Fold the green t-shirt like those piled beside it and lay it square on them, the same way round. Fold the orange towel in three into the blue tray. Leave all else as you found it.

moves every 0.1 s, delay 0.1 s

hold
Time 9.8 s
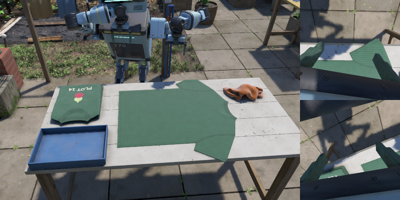C539 R450689647501600500599499486110e374650637 L542705631500600501599501487110e592658689

Re502505497
Re504512493
Re506518490
Re506515492
hold
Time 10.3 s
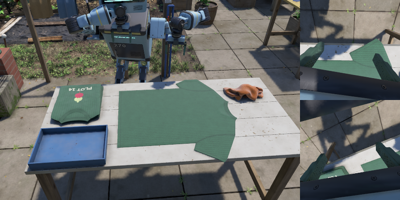C539 R450689647501600500599499486110e376655635 L542705631500600501599501487110e592658689

hold
hold
B501502501
B503506502
B505510504
B506514505
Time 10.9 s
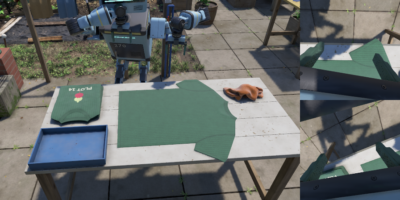C539 R451689646501600500599499487110e378656633 L543705631500600500599500488110e593658688

B508518507
B509521508
B511524509
B512527510
B513530512
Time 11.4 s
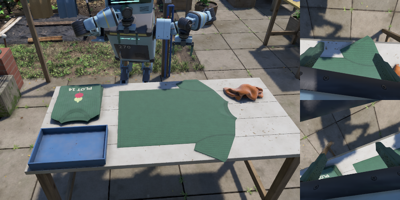C539 R463689640501600500599499489110e390656625 L555705627500600500600500490110e604658686

B514532512
B515534513
B516535514
B516536514
B516537514
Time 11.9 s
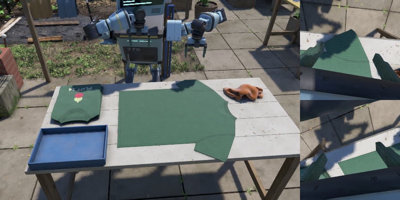C539 R484689630501600500600499494110e411656612 L576705622499600500600501495110e622658683

B517538514
B517538515
B516538514
B516537514
B516535513
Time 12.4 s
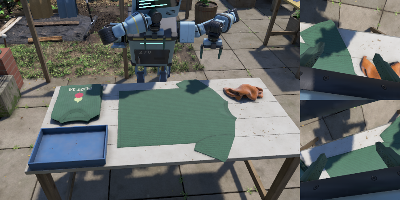C539 R509689620501600500600499500110e437656598 L602705617499600500600501501110e644658681

B515533513
B514531512
B513529511
B511526510
B510523509
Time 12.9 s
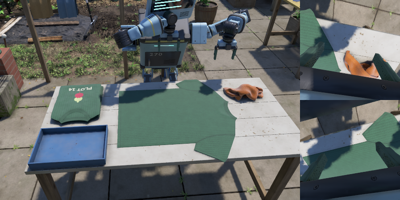C539 R530689613501600500600499505110e460656587 L623705614499600500600501506110e663658680

B509520508
B507516506
B506513505
B504509504
B502505502
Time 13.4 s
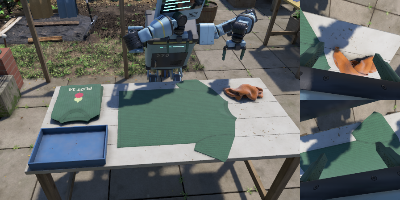C539 R544689609501600500600499508110e475656581 L637705613499600500600501509110e674658680

hold
hold
hold
hold
hold
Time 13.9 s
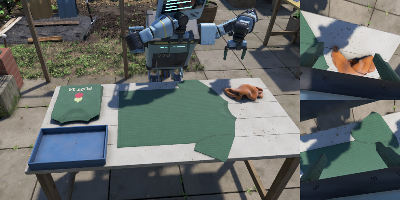C539 R544689609501600500600499508110e475656581 L637705613499600500600501509110e675658680

R492503498500504500497e488495502
R484507495500508500494e476491504
R478509493500510500500e472496503
R476510492500511500495e472503501
R474511491500512500500e470508500
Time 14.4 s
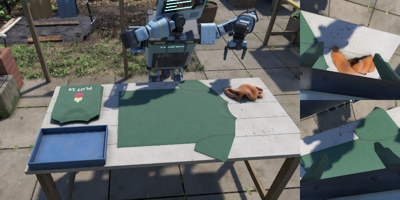C539 R539692607501600500600499498104e467654582 L637705613499600500600501509110e675658680

R473512491500513500495e468509501
R470513490500514500500e465509504
R468514490500515500495e463510506
R466515489500516500500e462512508
R465515489500517501494e462512510
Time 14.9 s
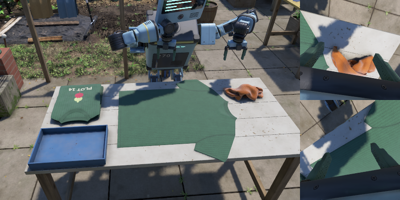C539 R523699602501600500596499472089e449659584 L638705613499600500600501509110e675658680

R464516488500517501500e462513513
R464516488500517500494e460515516
R463516488500518500500e461516519
R462516488500518500494e462517522
R462517488500518501500e462517524
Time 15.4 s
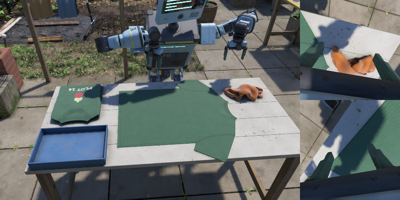C539 R503708595501600500581499442077e426667592 L638705613499600500600501509110e675658680

R462516487500518501494e466516526
R463516488500518500500e468517528
R463516488500517500495e471516529
R464516488500517501500e474515528
R465515489500517501495e478512528
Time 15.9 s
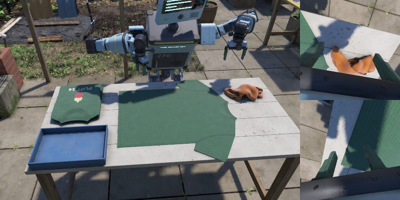C539 R482717588501600500557500418060e408677607 L638705613499600500600501509110e675658680

R467514489500516500500
R468514489500515500495
R469513490500514501500
R471513491500514501497
R473512492499513500500
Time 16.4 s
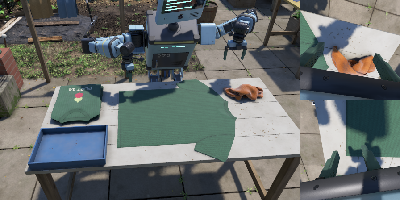C539 R463725582500600500530500405050e398683621 L637705613499600500600501509110e675658680

R476510492499511500497
R479508493500510501500
R482508494500509501500
R490505496500505500500
R497501499
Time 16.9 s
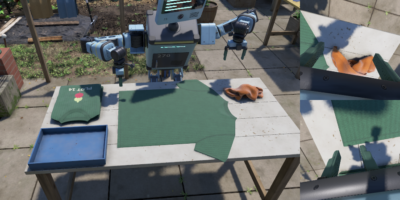C539 R451730578500600500509500400044e394686630 L638705613499600500600501509110e675658680

hold
hold
hold
L500501500500500501500
L499504499500501502500
L498506499499502503500
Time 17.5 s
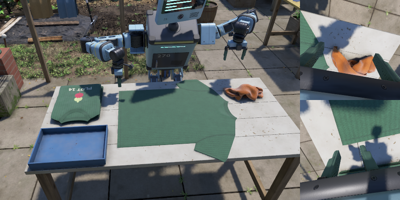C539 R450731578500600500508500400044e394687630 L637705613498600500600502509110e675658680

L496508498499503505500e507518499
L495510497499504506500e508522496
L493513495498505507500e508525494
L489515494498506508500e509529492
L485515493498508509500e508532487
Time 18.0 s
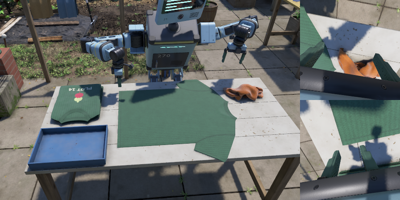C539 R450731578500600500508500400044e394687630 L634711611487599498599513501110e678668679

L481516492498510509500e507533483
L477516490497512509500e506534479
L472515488497513508500e504534474
L468513488497515508500e502532467
L464512488497518507500e498527462
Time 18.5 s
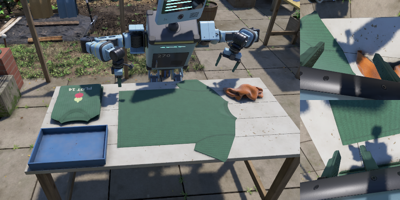C539 R450731578500600500508500400044e394687630 L622720606470595498593529479110e682687668

L460510489496520506500e495524459
L457508490495521504500e491520454
L456506493495522503500e487515452
L456504495495522501500e484507451
L457503498495522499500e481500451
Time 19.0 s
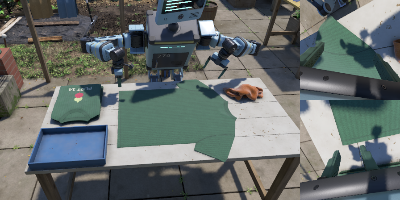C539 R450731578500600500508500400044e394687630 L598724601463593505575533442110e678699644

L459503500494523497500e478494452
L463503503494523495500e476490455
L467503505494522494500e475485459
L472504506494520493500e475481464
L476505506494519492500e473480467
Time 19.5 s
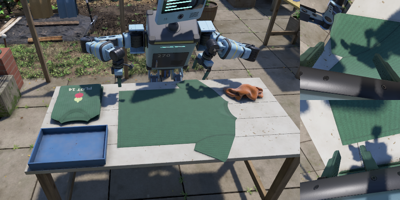C539 R450731578500600500508500400044e394686630 L578726602474596509545520413110e665695618

L480505506494518492500e474479472
L485505505495515492500e477477478
L489505505495513492500e479479482
L492504504496511492500e481481485
L495504503497509493500e481485488
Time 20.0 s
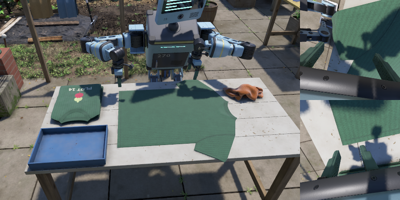C539 R450731578500600500508500400044e394686630 L569729605492600504518505402110e651683603

L496503502497507495500e487488492
L498502501498506496500e490490495
L499501500
L500501500499501499500
L500500500
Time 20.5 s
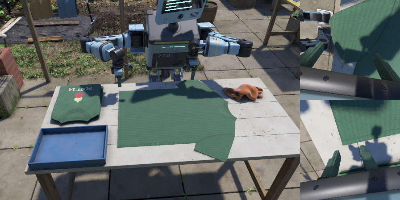C539 R450731578500600500508500400044e394686630 L567731606500600500508500400110e644677599

L500500500500500500500
hold
L500500500500500500487
R500504500 L501504501
R501509500 L502509502500500500474
R502514500 L504514502
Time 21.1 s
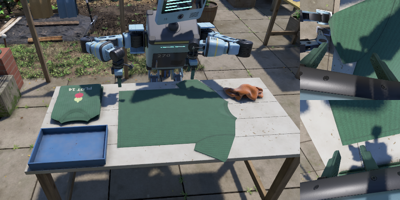C539 R450731578500600500508500400044e394687630 L567731606500600500507500400097e644677599

R502517500 L504517502500500500474
R503518500 L504518503
R502518500 L504518503500500500480
R502517500 L505516503
R502514499 L504514502
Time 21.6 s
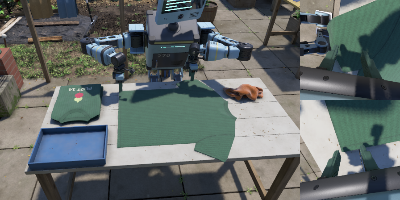C539 R451740578500600500508500400044e394689630 L570740607500600500507500400044e646684599

R501511500 L502511501
R500508500 L501508501
R500507500 L500507501
R500507500 L500507500e502501500
R500506500 L500506499
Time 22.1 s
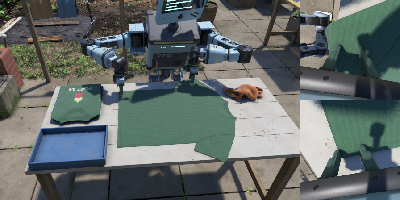C539 R452746578500600500508500400044e394690630 L571746608500600500507500400044e647688600

R500506500 L500506499
R500505500 L500505500
R500502500500500500497
R500500500500500500496
hold
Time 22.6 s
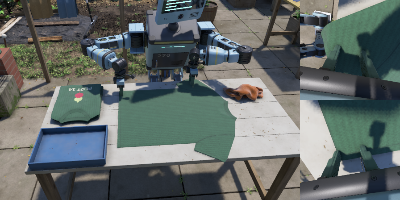C539 R452749578500600500508500400041e394690629 L571749608500600500507500400044e647689600

hold
hold
R500501499500500500496 L500500499500500501495
R500501498500500500490 L500500498500500501489
R500501498 L500500498
R500501498500500500495 L500500497500500500495
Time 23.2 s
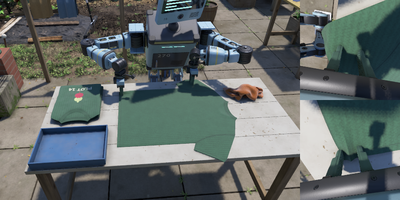C539 R452749577500600500508500400030e394690629 L571749608499600500507500400033e648689600

R500501498 L500500497
R500501498500500500495 L500500498500500500494
R500501498 L500500498
R500501498501500500494 L500500497500500500495
R500501498 L500500497
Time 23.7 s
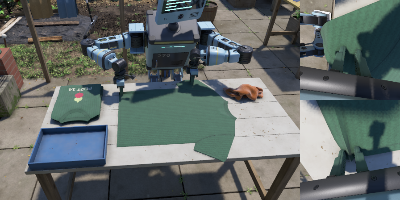C539 R452749576500600500508499400020e394690629 L571749606499600500507500400022e648689600

R500501498500500500495 L500500497500500500494
R500501498 L500500498
R500501498500500500497 L500500498500500499497
R500501497 L500500497
L500500497500500500495
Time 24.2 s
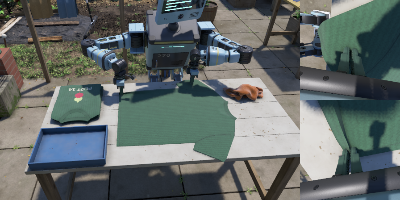C539 R452749575500600500508500400005e395690628 L571749605500600500507500400005e648689600

R500501498 L500500498
R500501498 L500501498
hold
L500500499
hold
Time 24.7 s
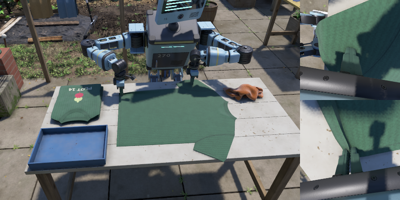C539 R452749574500600500508500400005e395691627 L571749604500600500507500400000e648689600

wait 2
L500497500
L500494501500500500520
L500494503
L499497506500500500540
L499499508500500500533
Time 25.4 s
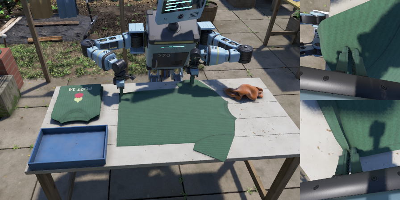C539 R452749574500600500508500400005e395691627 L571747604500600500507500400017e648688601

L499500507
L500500504
hold
L500502500
L499504500
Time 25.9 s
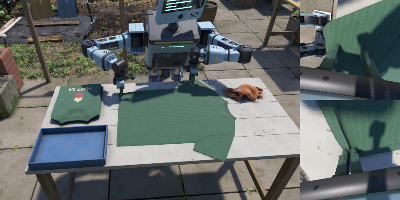C539 R452749574500600500508500400005e395691627 L571747607500600500507500400050e648688600

L499504500
L500504500
L500505500
L500504500
L500502500
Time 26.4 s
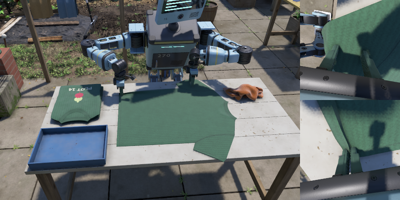C539 R452749574500600500508500400005e395691627 L571749607500600500507500400050e647689600

hold
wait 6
L500501498500500500493
L500501497500500500490
L500501497500500500494
L500501497500500500490
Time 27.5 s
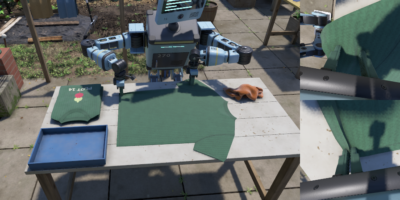C539 R452749574500600500508500400005e395691627 L571750607500600500507500400038e647690600

L500501497
L500500497500500500497
L501501497
L501501497500500500493
L500501497
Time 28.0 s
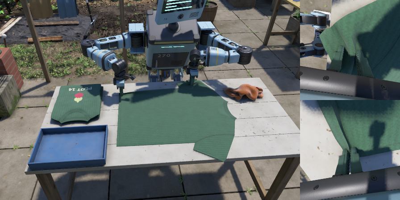C539 R452749574500600500508500400005e395691627 L571750605500600500507500400022e648690600

L500501497500500500495
L500501497
L500501497500500500494
L500501497
L500501498500500500497
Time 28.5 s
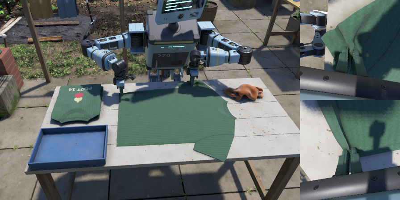C539 R452749574500600500508500400005e395691627 L571750604500600500507500400010e648690600

L501501498
L501501497500500500495
L500501497
L500501497
hold
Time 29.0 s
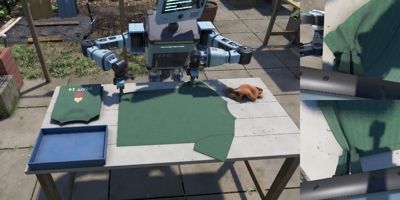C539 R452749574500600500508500400005e395691627 L571750603500600500507500400003e648690601

hold
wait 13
R500497498502500501500 L500489497501500500500
R500492497504500501500 L501477494502500500500e500484501
R501491496505500500500e504494491 L501475492503500500500e501483501
R501491497504500500500 L501478491503500500500e500488501
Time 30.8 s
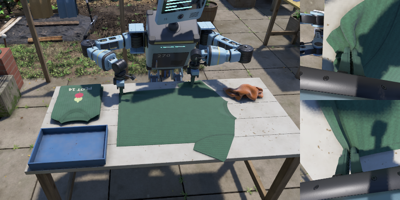C539 R452747573500600503508503400005e396690625 L571745601500600502507502400003e648686601

R500491496504500500500 L501480490502500500500e500490501
R500493496505500500500 L501482489502500500500e500491501
R501493494505500500500 L500483488503500500500e499490500
R500495495505500501500 L501485488503500500500
R500494494504500501500 L501485486502500500500
